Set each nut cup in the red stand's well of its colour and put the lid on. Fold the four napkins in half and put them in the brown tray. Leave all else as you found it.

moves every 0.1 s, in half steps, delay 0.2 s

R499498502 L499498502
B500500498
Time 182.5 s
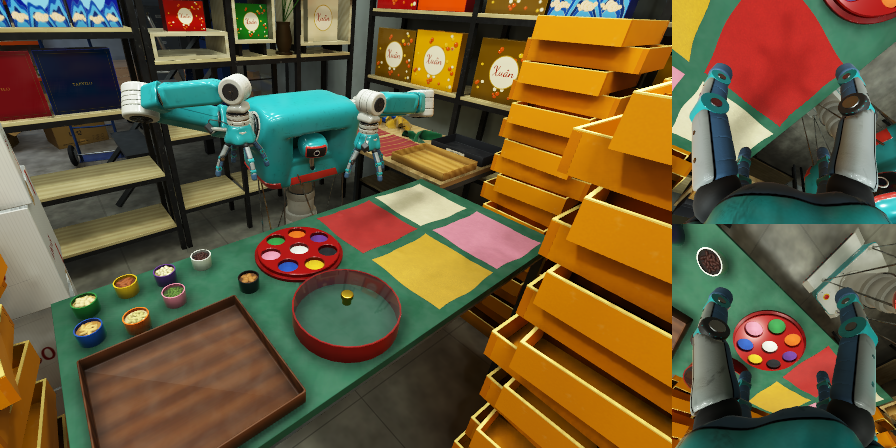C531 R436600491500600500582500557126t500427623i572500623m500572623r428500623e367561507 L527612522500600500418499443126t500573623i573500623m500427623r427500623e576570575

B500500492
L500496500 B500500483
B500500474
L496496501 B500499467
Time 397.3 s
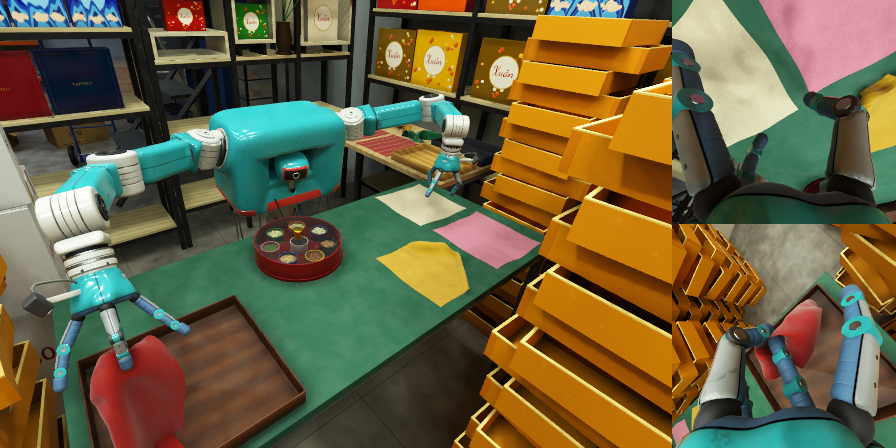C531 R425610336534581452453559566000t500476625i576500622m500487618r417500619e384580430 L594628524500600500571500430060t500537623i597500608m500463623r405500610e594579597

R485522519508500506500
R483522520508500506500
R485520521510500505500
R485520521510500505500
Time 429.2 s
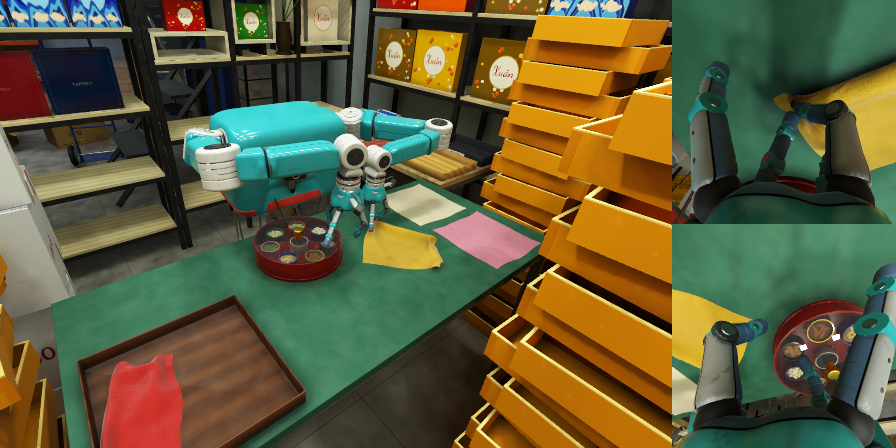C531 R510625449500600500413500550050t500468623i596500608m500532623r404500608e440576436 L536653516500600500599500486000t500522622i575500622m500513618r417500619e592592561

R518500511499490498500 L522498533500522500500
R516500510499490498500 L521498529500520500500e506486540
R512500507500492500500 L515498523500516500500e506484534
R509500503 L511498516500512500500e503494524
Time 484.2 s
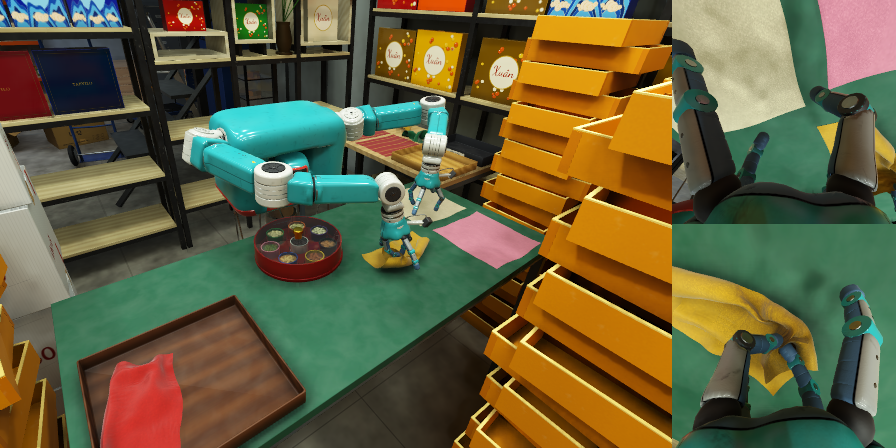C531 R549650456525597501416522451000t500489620i576500621m500502619r423500621e464594453 L581644523500600501584500446064t500543623i597500608m500466624r404500608e594581594

R521494481496512487500 L478506442500522500500t500498500i499500500m500501500r500500501
R521496481497512489500 L477506444500522500500t500498500
R518498482497512490500 L479506452500520500500t500497500i501500499m500496501
R516498485497508490500 L483504459498516501500i502500498
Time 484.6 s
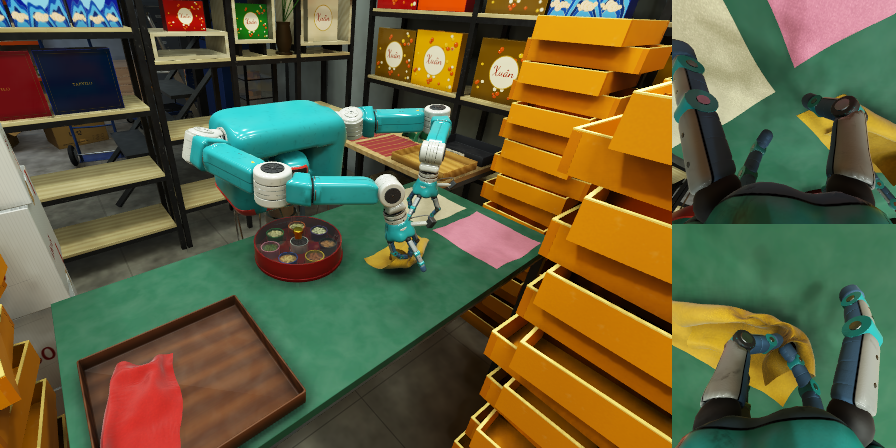C531 R554648452534594498414530458000t500489620i576500622m500502619r425500622e464594453 L576646511500600500574500433049t500535623i596500609m500472622r404500609e595586581

R512498490498506492500 L489502470498512501500i502500498r499500499
R507498494499504496500 L490500482500508500500i503500497
R502498499499502498500 L495498491i502500498r498500498
L498498499
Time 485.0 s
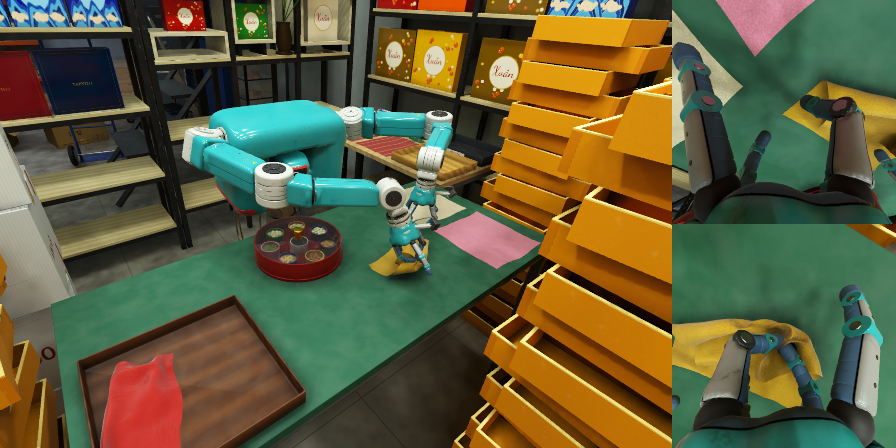C531 R558649448540591493414535464000t500489620i576500622m500502619r425500622e464595454 L572647501499600500565501424050t500532623i593500611m500468623r405500610e595588571

hold
Li502500498
hold
Rt500514491i503500499m500480483r496500498 Li502500498
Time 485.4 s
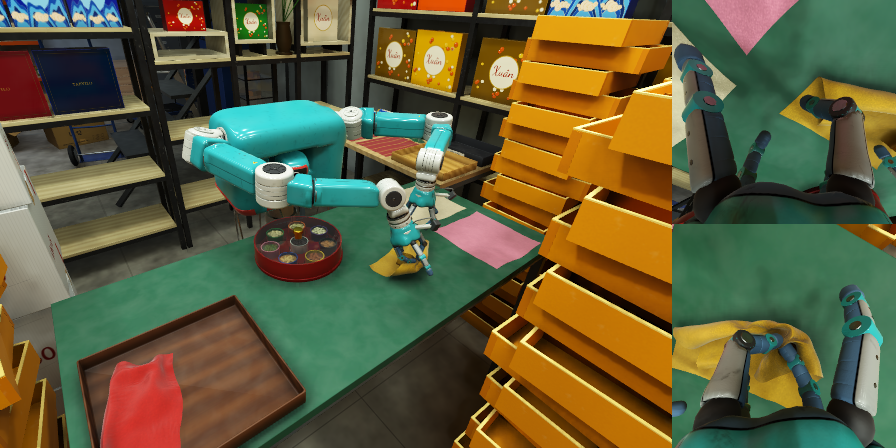C531 R558649448541591493414536464000t500489620i576500622m500502619r425500622e464595454 L572648500500600501564501423050t500532623i592500612m500468623r405500610e594589569

Rt500497499i511500494m500503498r487500493 Li502500498
Rt500482502i517500490m500525503r481500488 Li502500498
Rt500478503i514500491m500530504r485500491
Ri511500492m500527504r490500492
Rt500493501m500513501 Li504500497
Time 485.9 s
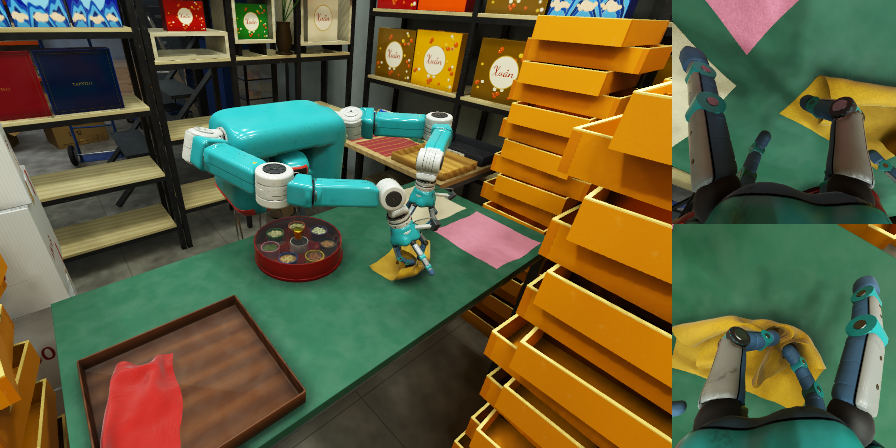C531 R558649448541591493414536464020t500479621i589500615m500513620r411500614e464595454 L572648500500600501564501423050t500532623i590500614m500468623r405500610e594589569

Rr498500498
Rm500501500r497500497
Li503500497
Li503500497
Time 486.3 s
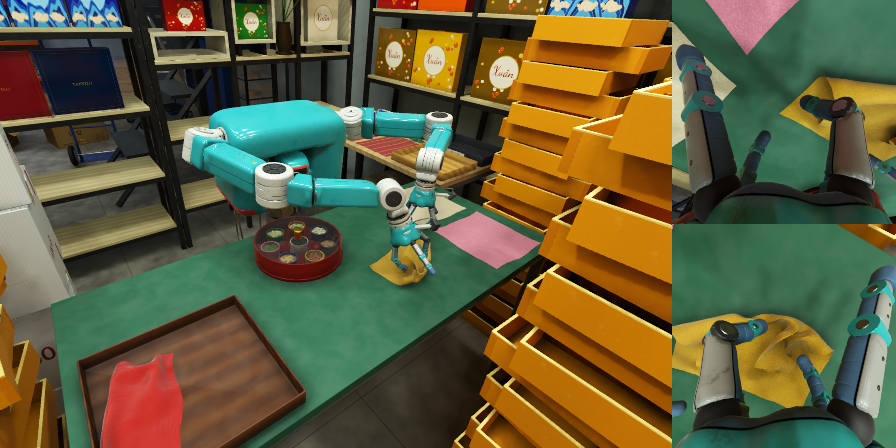C531 R558649448541591493414536464050t500468623i595500610m500532623r406500611e464595454 L572648500500600501564501423050t500532623i593500612m500468623r405500610e594589569

Li503500497
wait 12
R496494501502504501500
R494490502505510503500 L498498499
R490484503506518507500 L497498497499498498500
R487480504509522510500 L497498497
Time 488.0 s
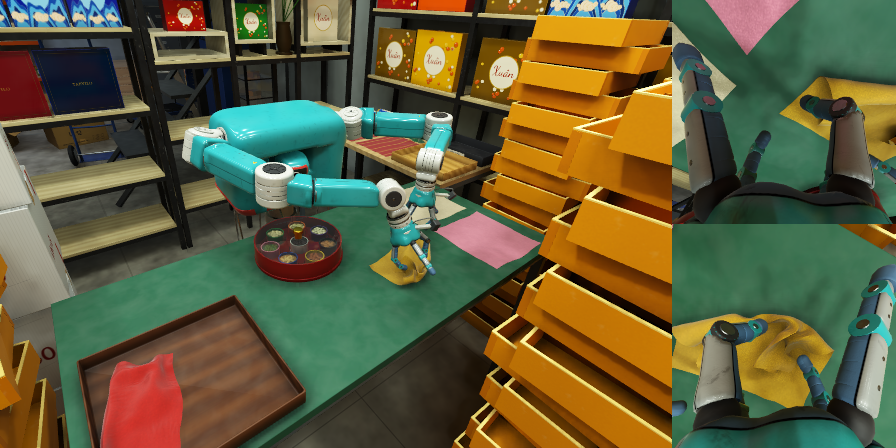C531 R558649448540591493413536465050t500468623i595500609m500532623r406500611e464595454 L572648500500600501564501423050t500532623i593500611m500468623r405500610e594589569

R485478505511526509500 L497498497500496500500
R483478505511528509500 L496498495
R480480504511528509500 L496500495500496500500
R478484504511528509500 L496500495498496501500
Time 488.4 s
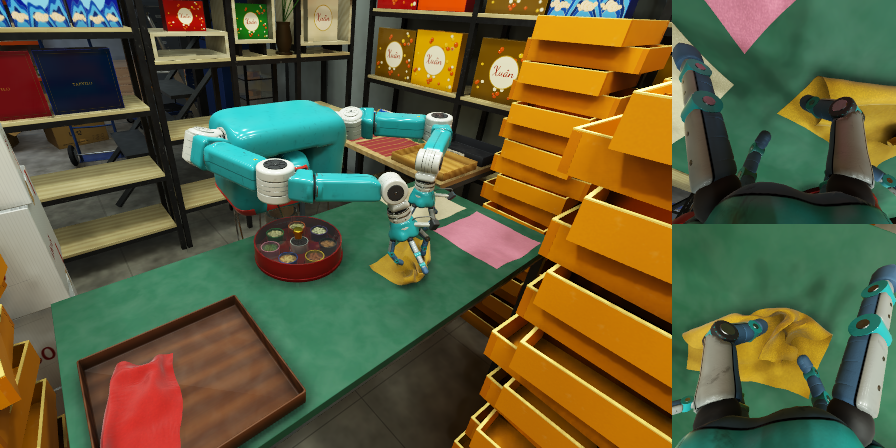C531 R555645449534594493407532482050t500468623i595500609m500532623r406500611e465593454 L571648499500600500565500424050t500532623i593500611m500468623r405500610e594589568

R479492506509528510500 L496498495498496501500
R479498506507528510500 L496498495500496500500
R481502506505528509500 L495498497
R480502504505530509500 L495500497500496500500
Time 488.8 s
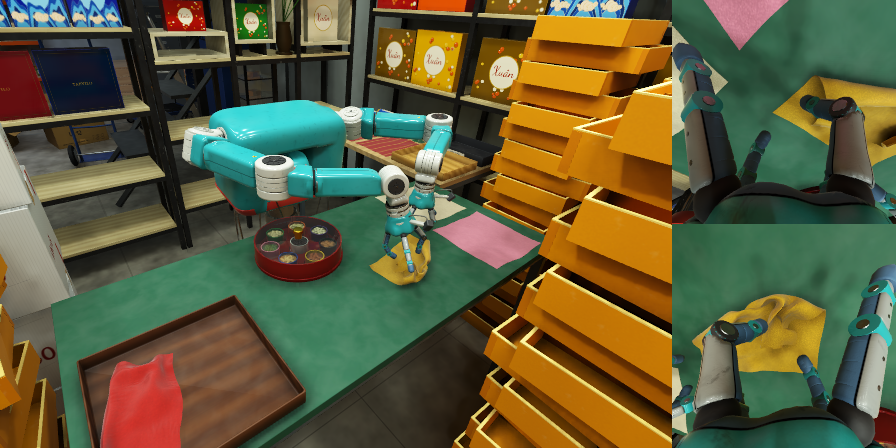C531 R551643449526596495404526504050t500468623i595500609m500532623r406500611e465590454 L571648498500600500567500426050t500532623i593500611m500468623r405500610e594590567

R483504505507530508500 L494500495
R483504505507530508500 L496500495500496500500
R481506506505530511500 L496498495499496498500
R483506505505528511500 L496498495499496498500
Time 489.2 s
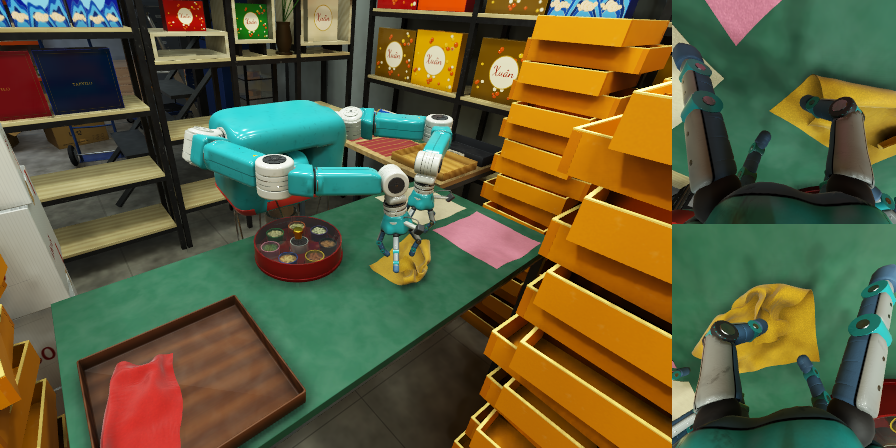C531 R547644450518598494406519526050t500468623i595500609m500532623r406500611e465590454 L570649497499600500569501428050t500532623i593500611m500468623r405500610e593590566

R483506505505528509500 L496498495500496500500
R481506506507530508500 L496500495
R480504504507530508500 L495498497500498500500
R483504505505530509500 L495498497500496500500
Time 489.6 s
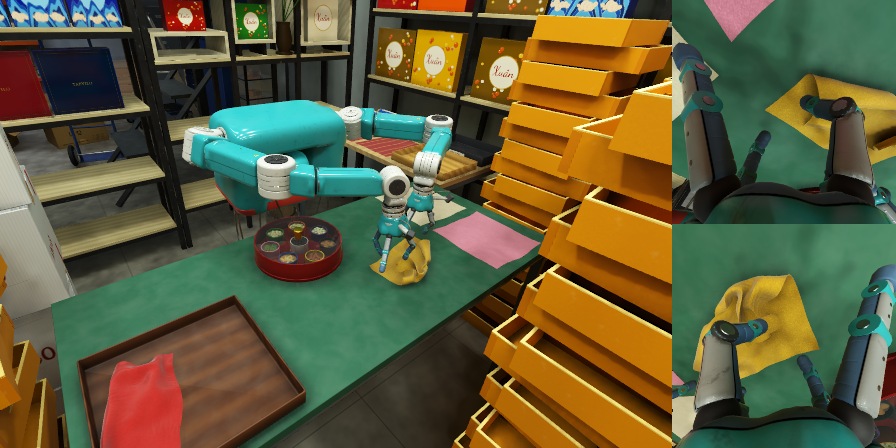C531 R543646451510599495413511547050t500468623i595500609m500532623r406500611e466590455 L569649495500600500571500430050t500532623i593500611m500468623r405500610e593590564

R485504505505524509500 L497498497
R487504504504520507500 L497500497500498500500
R492500502503514503500
R494498502501508502500 L498498499500498500500
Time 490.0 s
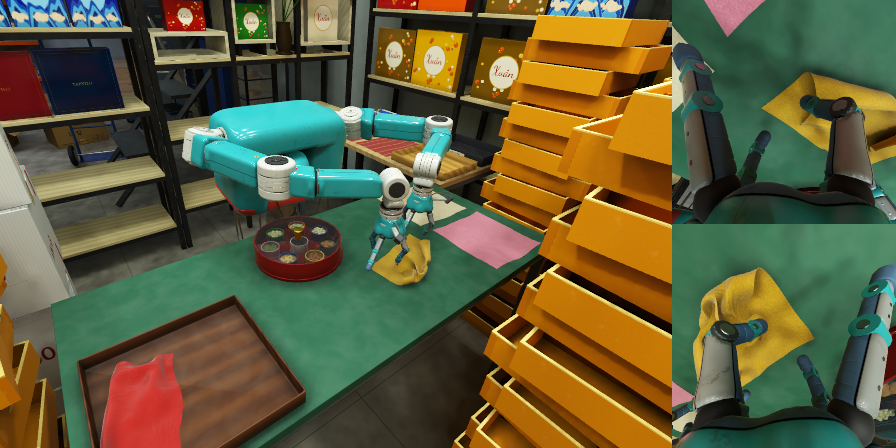C531 R539647452502600498424503565050t500468623i595500609m500532623r406500611e466591455 L569649494500600500573500431050t500532623i593500611m500468623r405500610e593591563

R497498503501504502500
hold
hold
hold
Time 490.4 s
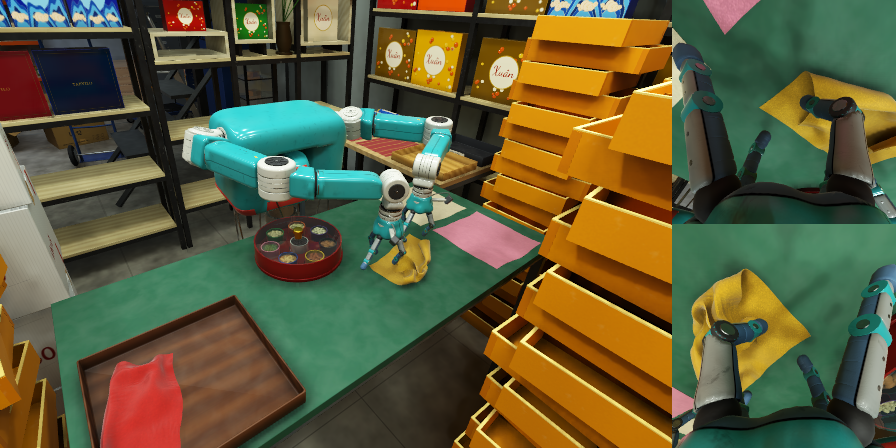C531 R538648452500600500429500571050t500468623i595500609m500532623r406500611e466591455 L568650494500600501574501432050t500532623i593500611m500468623r405500610e593591562

R499500502 L501500502
R497506503500502500500 L501504502500502500500
R497514505500504500500 L500508500500504500500
R497518505500506500500 L498512501
R496522507 L498516501500504500500
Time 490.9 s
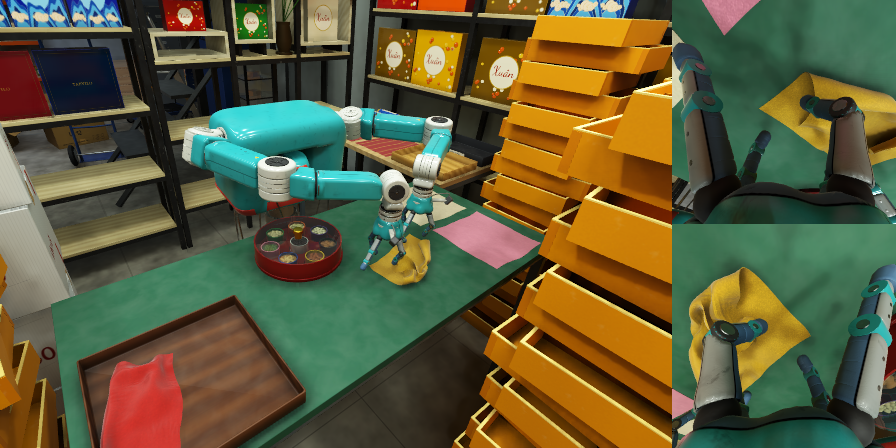C531 R538649453500600500430500571050t500468623i595500609m500532623r406500611e466592455 L569650494500600501573501432050t500532623i593500611m500468623r405500610e593591562

R496524507500504500500 L500516500
R497524505500504500500 L500516500
R499524504 L499516502
R499520502 L499514502
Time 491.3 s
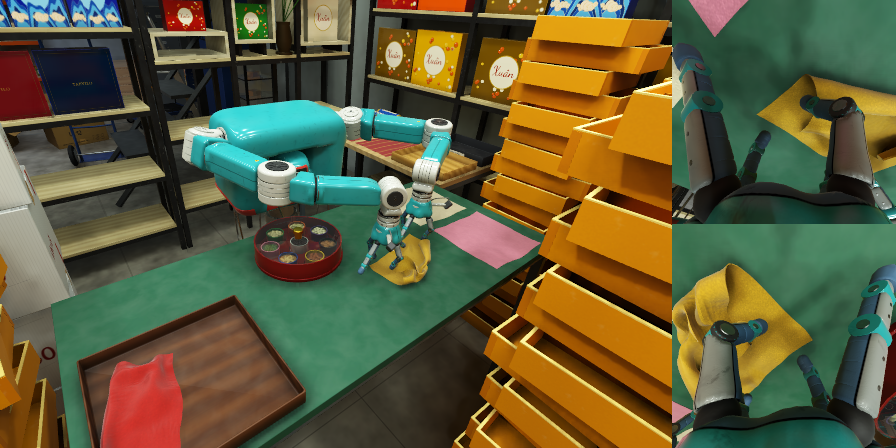C531 R538654454500600500432500573050t500468623i595500609m500532623r406500611e466595455 L569654494500600501571501430050t500532623i593500611m500468623r405500610e592593562

R498516501 L498510501
R498510501 L500506500
R499508502
Rt500503500m500496500r498500498
